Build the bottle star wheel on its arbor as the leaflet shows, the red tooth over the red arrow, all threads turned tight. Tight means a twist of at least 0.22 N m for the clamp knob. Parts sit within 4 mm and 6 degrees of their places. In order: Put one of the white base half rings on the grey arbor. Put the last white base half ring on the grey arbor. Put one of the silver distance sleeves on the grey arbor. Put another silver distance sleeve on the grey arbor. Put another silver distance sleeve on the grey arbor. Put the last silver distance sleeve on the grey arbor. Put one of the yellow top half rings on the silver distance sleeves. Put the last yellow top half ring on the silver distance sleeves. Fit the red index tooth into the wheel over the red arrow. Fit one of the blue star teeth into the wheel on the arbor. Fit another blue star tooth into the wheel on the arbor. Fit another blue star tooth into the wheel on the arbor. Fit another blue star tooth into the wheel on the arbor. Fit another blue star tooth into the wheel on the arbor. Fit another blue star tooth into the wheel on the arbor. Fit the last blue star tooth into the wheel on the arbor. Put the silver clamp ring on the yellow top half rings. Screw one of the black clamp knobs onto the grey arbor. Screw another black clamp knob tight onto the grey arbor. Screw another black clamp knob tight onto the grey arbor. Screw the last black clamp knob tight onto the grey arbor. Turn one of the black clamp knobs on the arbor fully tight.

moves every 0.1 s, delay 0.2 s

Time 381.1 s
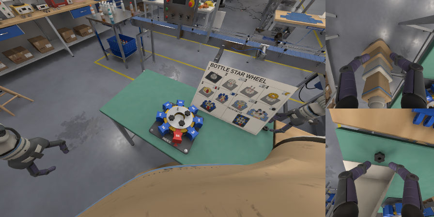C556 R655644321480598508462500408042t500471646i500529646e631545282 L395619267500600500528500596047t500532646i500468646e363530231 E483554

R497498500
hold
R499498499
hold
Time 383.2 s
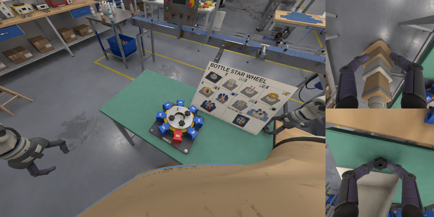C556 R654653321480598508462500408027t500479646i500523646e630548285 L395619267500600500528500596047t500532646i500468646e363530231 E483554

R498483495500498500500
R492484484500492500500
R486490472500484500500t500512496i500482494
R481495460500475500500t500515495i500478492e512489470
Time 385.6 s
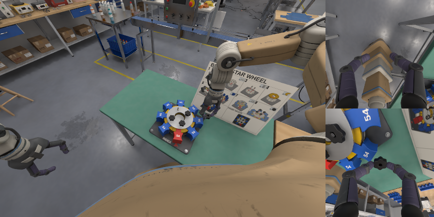C556 R556625325509598480591500541027t500479646i500523646e595532318 L396619267500600500528500596047t500532646i500468646e363529230 E483554

R445490520500467501500t500515494i500479492
R447495519500469500500t500517493i500475490
R452498517501472500500t500519492i500472488
R466505512501479501500t500521491i500469486
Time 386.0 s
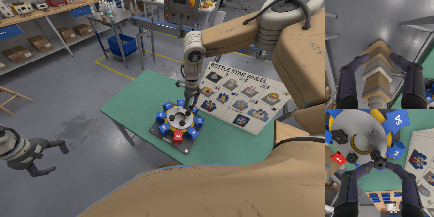C556 R533620334517597486562500578027t500479646i500523646e566524324 L396619266500600500528500596047t500532646i500468646e363529230 E483554

R482509506501487501500t500523490i500466484
R494507502
Rt500520491i500469486
Rt500514495i500478492
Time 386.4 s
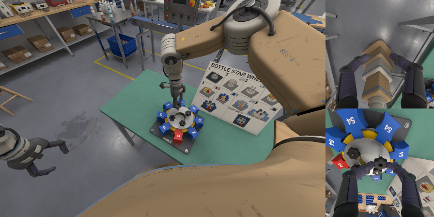C556 R520622339520597491539500592025t500480646i500522646e547526322 L396619266500600500528500596047t500532646i500468646e364529230 E483554

R501499499t500510497i500484495
hold
R503501497501499500500
R505503496501498500500
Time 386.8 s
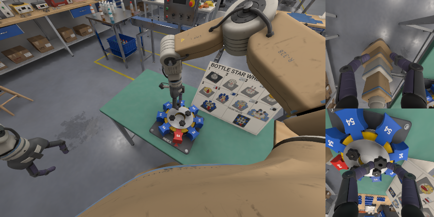C556 R519623339520598491539500592027t500479646i500522646e546527321 L396619266500600500528500596047t500532646i500468646e364529230 E483554

R504504497
R503505498
R502505499
R501505499
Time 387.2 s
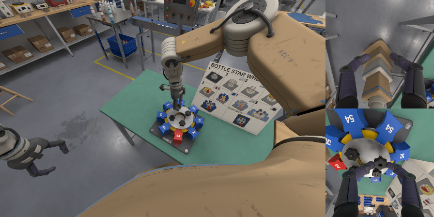C556 R520625338520598493537499593027t500479646i500522646e547527322 L396619266500600500528500596047t500532646i500468646e364529230 E483554

R501506499
R501506499
R501503499
hold
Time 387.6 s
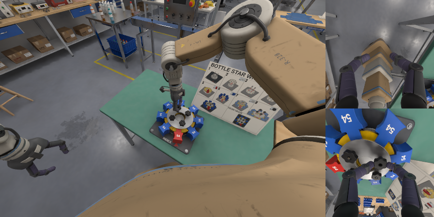C556 R520628338520598493537499593027t500479646i500523646e547529322 L396619266500600500528500596047t500532646i500468646e364529230 E483554

Rt500513495i500480493
Rt500516494i500477491
Rt500513495i500481493
Rt500504499i500493498
Rt500498500i500501500
Rt500496500i500503500
Rt500495500i500505500
Rt500493500i500505500
Rt500495500
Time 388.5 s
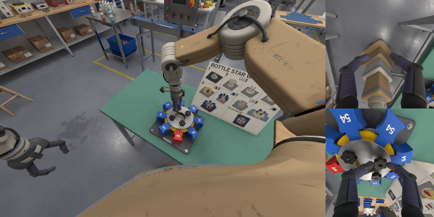C556 R520628338520598493537499593031t500477646i500525646e547530322 L396619267500600500528500596047t500532646i500468646e363529230 E483554

Rt500498500i500501500
R502499499i500499500
R502499499501500504500
R502499499503500507500
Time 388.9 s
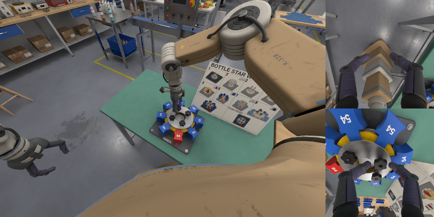C556 R520628338520598493537499593042t500471646i500529646e547530322 L396619266500600500528500596047t500532646i500468646e364529230 E483554

R502498500504500510500
R502498500504500511500
R502498500504500510500
R502498500503500508500
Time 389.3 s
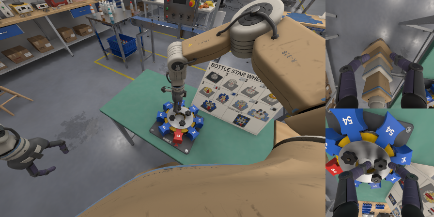C556 R520628338512599496537499593040t500471646i500528646e554529324 L396619266500600500528500596047t500532646i500468646e364529230 E483554

R501498499
hold
hold
Rt500506500i500494500
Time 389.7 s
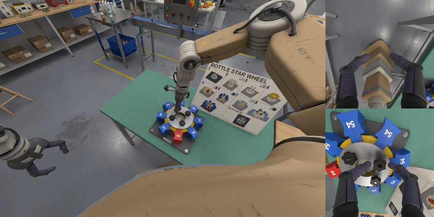C556 R520628339500600500537500593040t500471646i500528646e563528324 L396619266500600500528500596047t500532646i500468646e363529230 E483554

Rt500503499i500497499
Rt500510497i500486496
Rt500505500i500496500
Rt500500501i500499500
Rt500508498i500487496
Rt500517493i500473489
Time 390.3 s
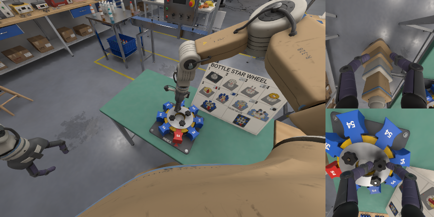C556 R520628339500600500537500593031t500477646i500524646e563528324 L396619266500600500528500596047t500532646i500468646e363529230 E483554

Rt500522490i500467485
hold
Rt500522491i500467485
Rt500516494i500475490
Rt500510497i500484495
Rt500512497i500481494
R501499499500504501500t500511496i500482494
R501499500500522501500t500515495i500478492
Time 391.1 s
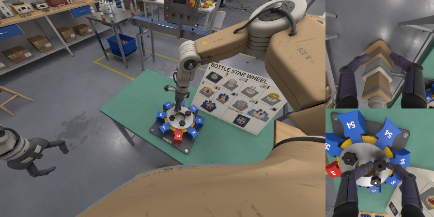C556 R520628339500600500537500593028t500478645i500522646e563528324 L396619266500600500528500596047t500532646i500468646e364529230 E483554

R500499500500542500500i500477491
R500499500500552500500
R501499500500553500500t500519493i500472489
R501499500501554500500t500522491i500467485
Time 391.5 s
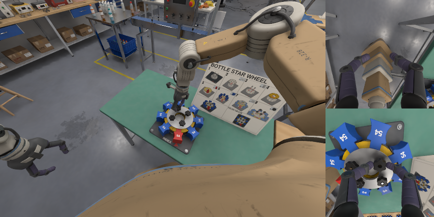C556 R520628339500600500572500570028t500478645i500522646e564530325 L396619266500600500528500596047t500532646i500468646e363529230 E483554

R501499499501555500500t500525489i500463482
R501499499500553500500t500528487i500460478
R501499499500553500500t500530484i500456474e497500500
R501499499500553500500t500531483i500454472
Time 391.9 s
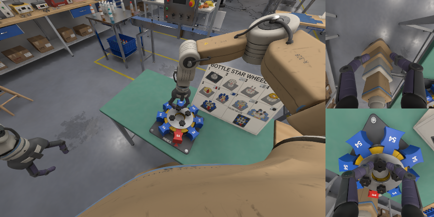C556 R520628339500600500600500496026t500479645i500522646e566535325 L396619266500600500528500596047t500532646i500468646e363529230 E483554

R501499498500552500500e499499501
R501498498500553500500t500530484
R501498498500554500500e498500499
R500498498500554501500e499500499
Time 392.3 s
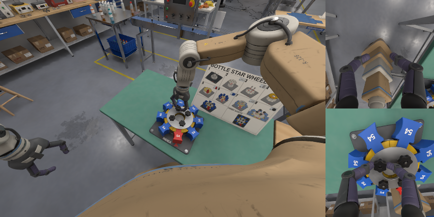C556 R520629339501600500567500426025t500480645i500522646e566535325 L396620266500600500528500596047t500532646i500468646e363530230 E483554

R500498498500553500500e499501501
R500499498500553500500e497498500
R499498498501554500500
R499498498501554500500e499499501
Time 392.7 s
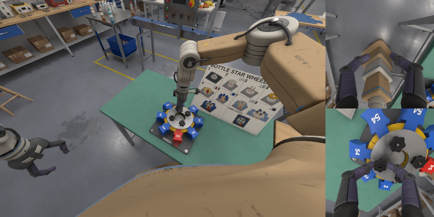C556 R520629339501600499494499400025t500480645i500522646e566536325 L396620266500600500528500596047t500532646i500468646e363529230 E483554

R499498499500553501500
R499498499500554501500e497499500
R499498499500554500500 Le500500501
R499499500500554500500e497499500
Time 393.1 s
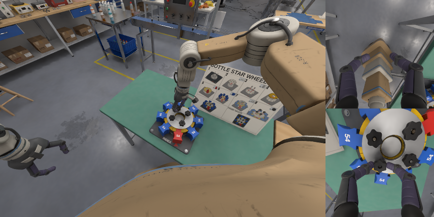C556 R520629339500600499424500435025t500480645i500522646e567536325 L396620267500600500528500596047t500532646i500468646e363530230 E483554

R499498500501553500500
R499498501501554500500e497499500 Le501500502
R499498501500554500500e497497501
R500498501500553500500
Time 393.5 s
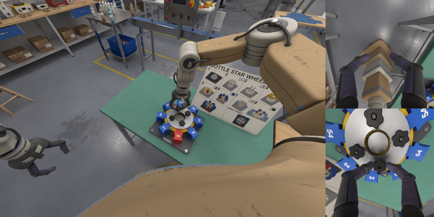C556 R520629338500600500400500510025t500480645i500521645e566536325 L396620267500600500528500596047t500532646i500468646e363530231 E483554

R500498501500553500500e499500501
R501498501501553500500
R501498501501550500500t500524489i500464482e500503501
R501498501500531500500t500509497i500486496
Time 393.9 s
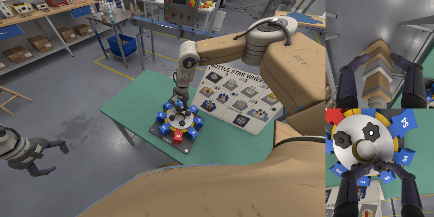C556 R519629338500600499438500578025t500479645i500521646e566536325 L396620267500600500528500596047t500532646i500468646e363530231 E483554

R502498500t500499500i500501500
R503498500500496500500t500497500i500503500
R503498500500487500500t500497500i500504500
R503499500500471500500
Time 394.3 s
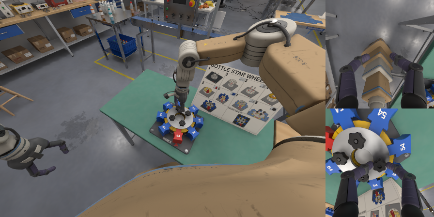C556 R519628339500600500470500595029t500477645i500523646e566537325 L396619267500600500528500596047t500532646i500468646e363530230 E483554

R502499499500456501500
R501499499500449500500e495490500
R501499499500448500500t500498500i500501500
R501498499500448500500i500502500
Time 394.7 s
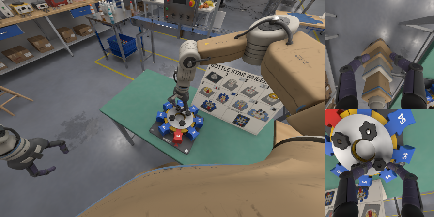C556 R520628339500600500428500569035t500474645i500526646e566535325 L396619266500600500528500596047t500532646i500468646e363530230 E483554

R501498499500448500500
R501498499500448500500e494490499
R501499499500447501500t500499501
R501499499500447501500
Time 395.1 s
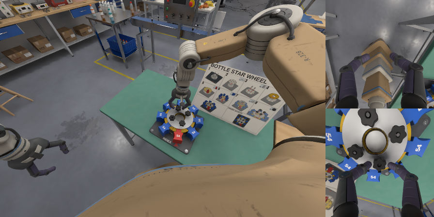C556 R520628339500600500400500498038t500473645i500527646e565531325 L396620266500600500528500596047t500532646i500468646e363530230 E483554

R501499499500448500500e491489498
R501499499500448500500e494495499
R501498499500448500500
R501499499500448500500e498501500
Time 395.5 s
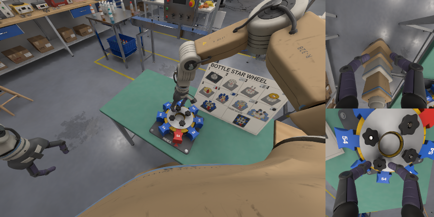C556 R520628339500600500431500427039t500472646i500528646e562527324 L396619266500600500528500596047t500532646i500468646e363530230 E483554

R501499499501448500500
R502499499500449500500e501504501
R501498499500448500500
R501499499500448500500e498500500
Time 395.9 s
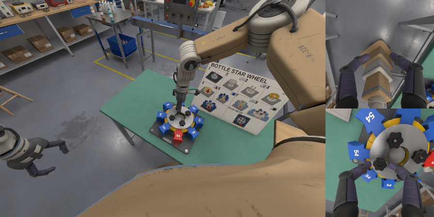C556 R520628339500600500502500400039t500472646i500528646e562526324 L396619266500600500528500596047t500532646i500468646e363530230 E483554

R501499499500448500500
R502499499500447500500e499501500
R501499499500448501500
R501499499500449501500e502504501
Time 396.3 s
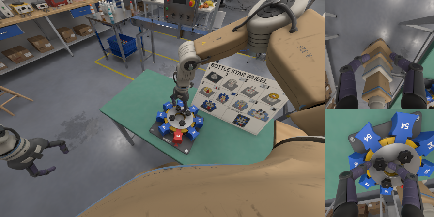C556 R520628339501600500572499431039t500472646i500528646e561526324 L396619266500600500528500596047t500532646i500468646e363530230 E483554

R501498499500447500500
R502499499500447500500e498501500
R501499499500448500500
R501499499500447501500e502504501
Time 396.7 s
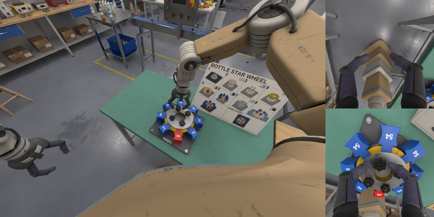C556 R520628339500600500600500502039t500472646i500528646e562526324 L396620267500600500528500596047t500532646i500468646e363530230 E483554

R501498499500451501500t500507500i500495501
R502499499500468500500t500504499i500496500
R501499499501484500500t500515495i500480494
Rt500505500i500495500
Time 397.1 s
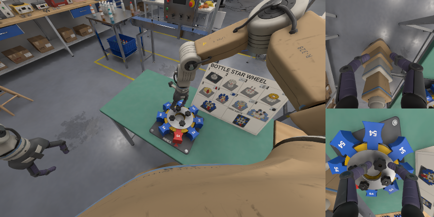C556 R520629339500600500573500568034t500475646i500526647e562526324 L396620267500600500528500596047t500532646i500468646e363530230 E483554

R501499499500499500500t500502500i500496499
Rt500515495i500477491
Rt500527486i500460478
Rt500532482i500454471
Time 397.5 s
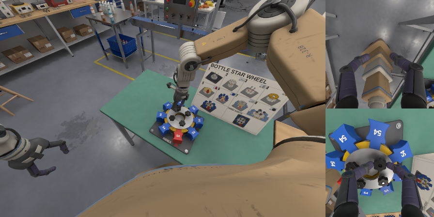C556 R520629339500600500567500574028t500478646i500523646e562526324 L396620267500600500528500596047t500532646i500468646e363530230 E483554

Rt500531483i500455472
R502498499t500532483i500454472
R504499499
hold
hold
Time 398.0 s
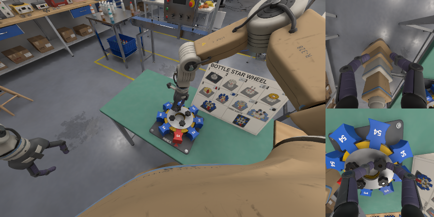C556 R520629339500600500567500574024t500480645i500521645e562526324 L396620266500600500528500596047t500532646i500468646e363530230 E483554

R503499499500522500500
R502499499500544500500
R502499499500554500500
R503499499500555500500
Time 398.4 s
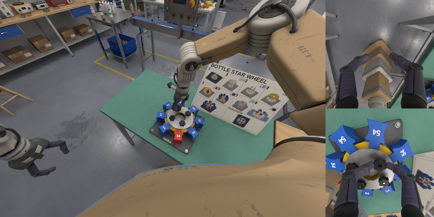C556 R520629339500600500576500565024t500480645i500521645e563526324 L396620266500600500528500596047t500532646i500468646e364530230 E483554

R503499499500554500500
R503499499500554500500
R503499499500554500500
R503499499500555500500
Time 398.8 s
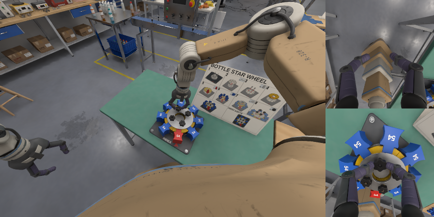C556 R520629339500600500600500491024t500480645i500521645e565531325 L396620266500600500528500596047t500532646i500468646e364530230 E483554

R503499499500555500500
R503499499500555500500e501506501
R503499498500553500500e499500500
R503499498500553500500
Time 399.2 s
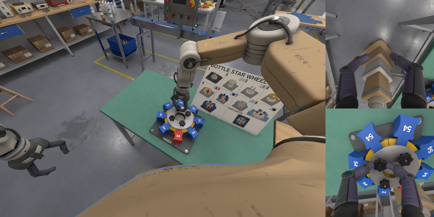C556 R520629339500600500563500422024t500480645i500521645e567536325 L396620266500600500528500596047t500532646i500468646e364530230 E483554

R503499498500554500500e499500500
R503499498500554500500
R502499498500554500500e498501500 Le501501502
R502499498500554500500e497497500
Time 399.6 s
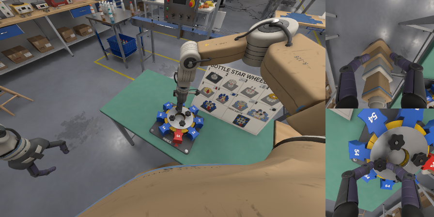C556 R520629339500600500488500401024t500480645i500521645e567536325 L396620266500600500528500596047t500532646i500468646e364530230 E483554

R502499498500553500500
R502499498499553500500e498500500
R502499498499554500500
R502499498500553500500e498499500 Le501499502
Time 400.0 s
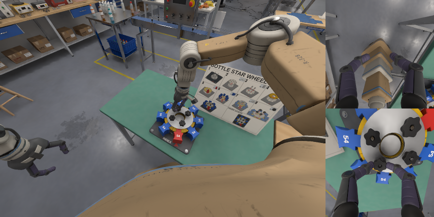C556 R520629339500600500420500439024t500480645i500521645e567536325 L396620266500600500528500596047t500532646i500468646e364530230 E483554

R502499498500553500500
R502499498500554500500e498498500
R502499499500554500500
R501499499500554500500e499504501
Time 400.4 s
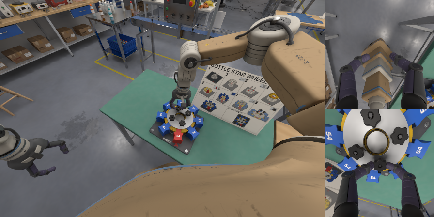C556 R520629338500600500401500515024t500480645i500521646e567536325 L396619266500600500528500596047t500532646i500468646e364529230 E483554

R501499499500554500500
R502499499500549500500t500524489i500463481e498499500
R502499499500532500500t500508497i500486496
R502499499500511500500t500499500i500501500
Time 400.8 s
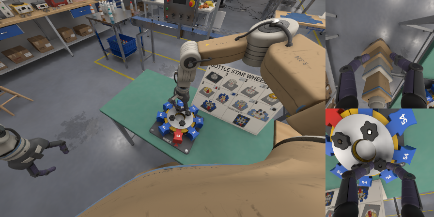C556 R520628338500600500442500581024t500480645i500521646e568537325 L396619266500600500528500596047t500532646i500468646e364529230 E483554

R502499499500496500500t500497500i500503500
R502499500500486500500t500496500i500504500
R502499500500470500500
R501499499500455500500t500498500
